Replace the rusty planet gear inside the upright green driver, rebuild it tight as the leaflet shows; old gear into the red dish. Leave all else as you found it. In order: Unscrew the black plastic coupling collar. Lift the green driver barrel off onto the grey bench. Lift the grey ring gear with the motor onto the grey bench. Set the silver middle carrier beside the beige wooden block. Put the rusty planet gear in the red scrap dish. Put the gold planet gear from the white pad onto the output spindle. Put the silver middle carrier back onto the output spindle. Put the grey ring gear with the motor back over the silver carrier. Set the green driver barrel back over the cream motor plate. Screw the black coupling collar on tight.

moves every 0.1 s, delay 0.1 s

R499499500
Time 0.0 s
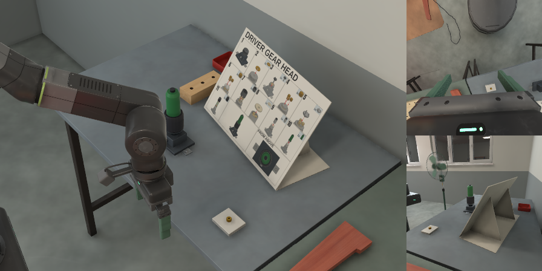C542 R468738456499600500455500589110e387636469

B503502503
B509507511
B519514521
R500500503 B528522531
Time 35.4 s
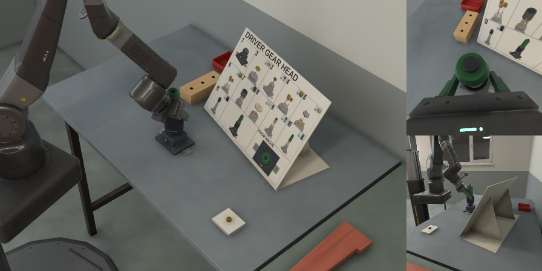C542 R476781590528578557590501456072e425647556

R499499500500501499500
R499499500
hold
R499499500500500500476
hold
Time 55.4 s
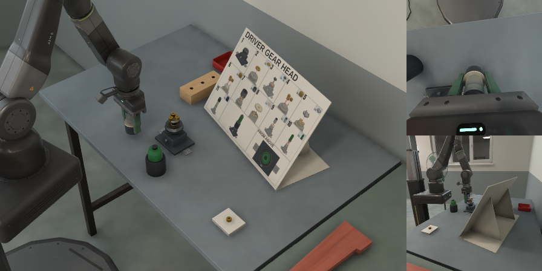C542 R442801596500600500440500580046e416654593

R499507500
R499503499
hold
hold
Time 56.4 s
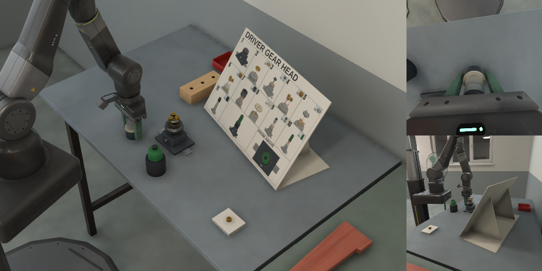C542 R442805596500600500440500580064e418656595

R499499499
hold
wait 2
R499492500
R499483500
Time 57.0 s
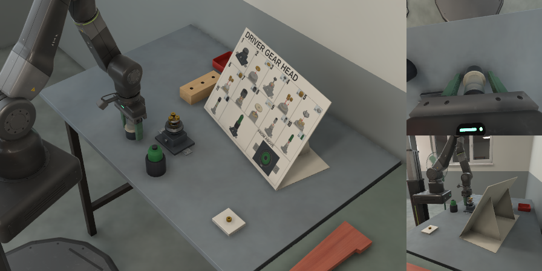C542 R442804596500600500440500580064e418656595

R499469499
R499457499500500500486
R499455499
R503461499500502500500
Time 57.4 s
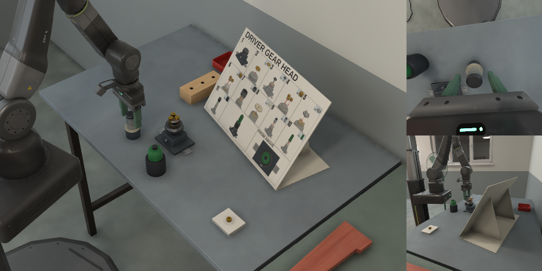C542 R442789596500600500440500580064e409647586

R515469496500505500500
R529476493499507500500
R543483490499509500500
R551489489500511500500
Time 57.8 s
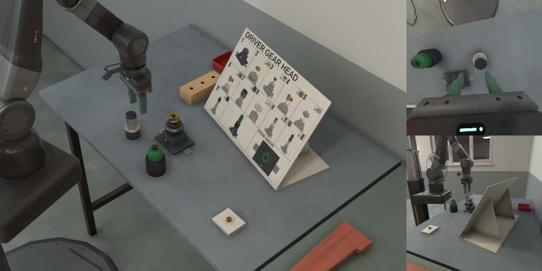C542 R454776593500600500448500586050e404641575

R551495488500511500500
R546500489500510500500
R533504492500507499500
R519505495500504499500
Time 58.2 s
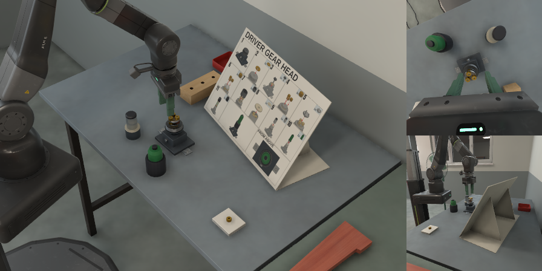C542 R473776589500600500461499592050e416646573

R507503498
R501501500500501500500
R499499500
hold
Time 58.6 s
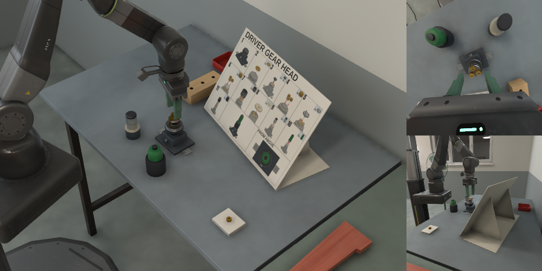C542 R475777588500600500463499593050e418647574

hold
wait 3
R498502500500495499500
R498506500500490499500
R498511499499484500500
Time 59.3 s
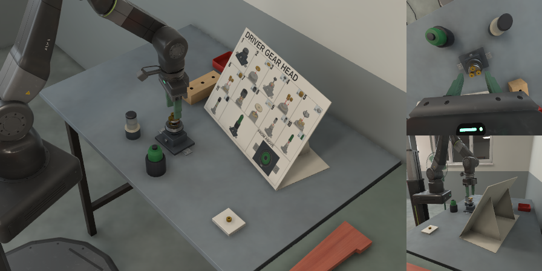C542 R475778588500600500458500591050e418647574

R498514499499480500500
R498512500500485500500
R499508500500492500500
R499504499
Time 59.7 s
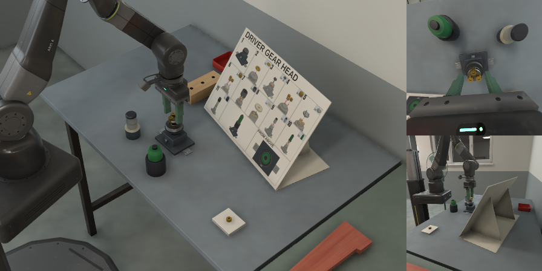C542 R475783588500600500440500580050e421649576

hold
hold
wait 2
R499500500
hold
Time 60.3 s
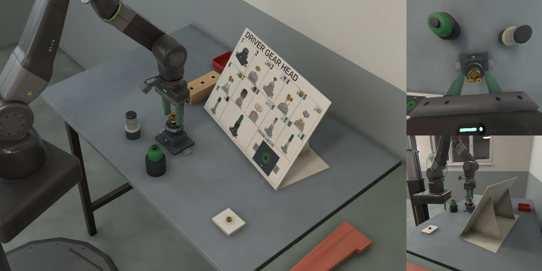C542 R475784588500600499438500578050e422650576

hold
hold
R499499500501499499472
hold
R499499499500500500500
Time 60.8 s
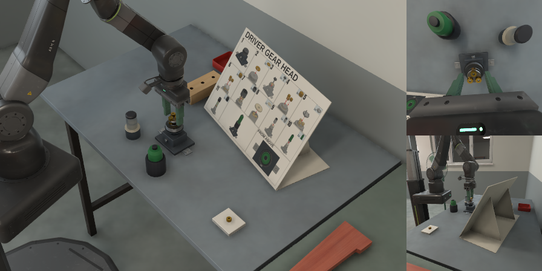C542 R475784588501600500437500578050e421650576

hold
hold
hold
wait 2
R498494500
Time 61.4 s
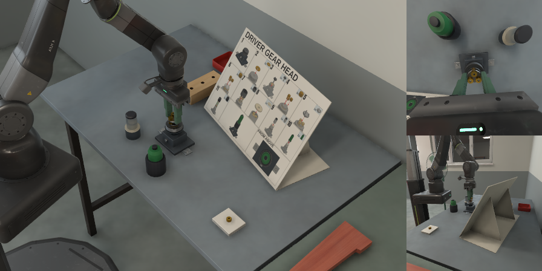C542 R475784588500600500437500578032e422650576

R499489500
R499484503
R501481508
R504481522
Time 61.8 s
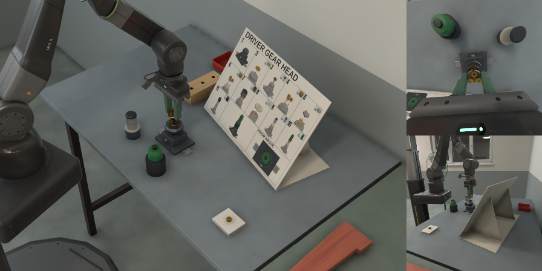C542 R475778590500600500437500578032e418647575

R507484537
R510488547
R511493551
R511496552
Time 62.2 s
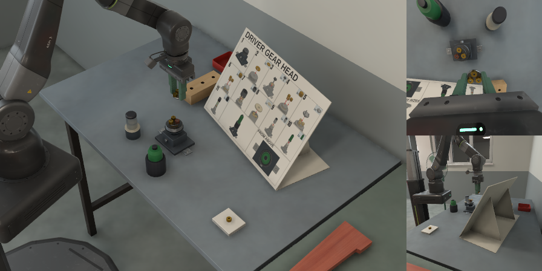C542 R479773605500600499437501578032e417649580

R511498552
R511501552
R510504551
R509509546
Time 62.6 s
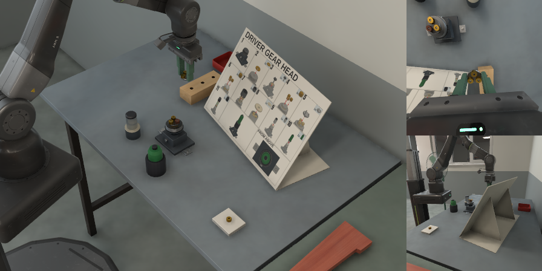C542 R485774631500600499437501578032e421658594

R508513539
R505514524
R502512509
R500506501
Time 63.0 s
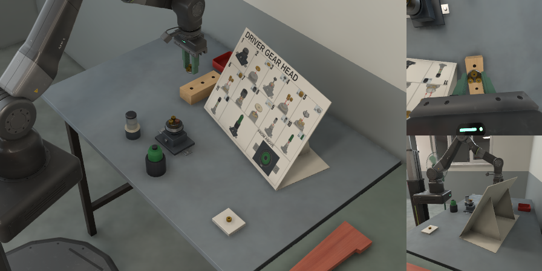C542 R488779642500600500437500578032e425665602

R499502500
hold
hold
hold
hold
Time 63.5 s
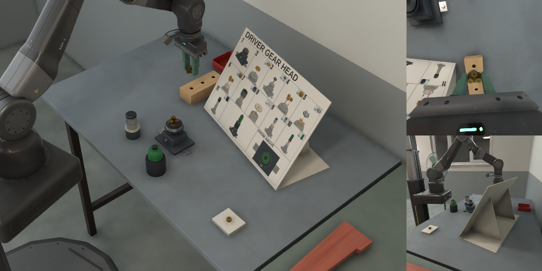C542 R488780642500600500437500578032e425666602

hold
R499504499
R499511499
R499520499
R499524498
R500521498
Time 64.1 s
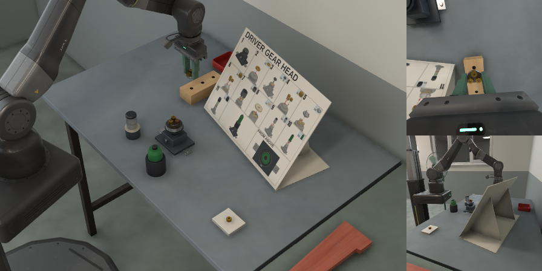C542 R488785642500600500437500578032e426668604

R499514499
R499507499
hold
hold
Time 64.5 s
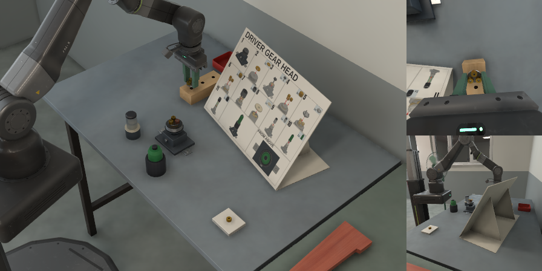C542 R488792642500600500437500578032e429672606

hold
R499499500
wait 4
R499500500
R499502500
R499503500
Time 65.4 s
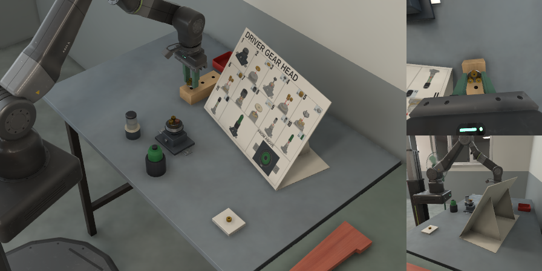C542 R488793642500600500437500578032e429672606

R499503500
R499504499
R499504499
R499504499
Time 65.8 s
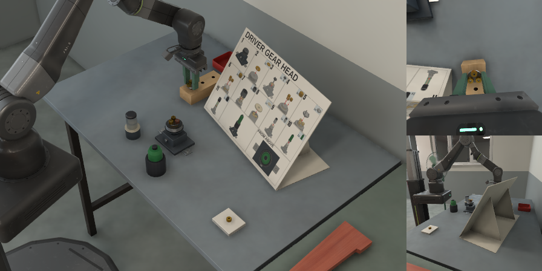C542 R488795642500600500437500578032e429673606

R499503500
R499502500
R499501500
R499501499
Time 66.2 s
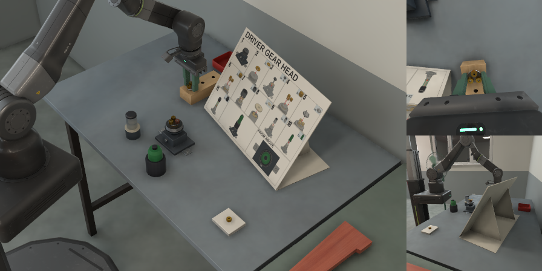C542 R488796642500600500437500578032e430674607

hold
hold
R500500500500500500518
hold
hold
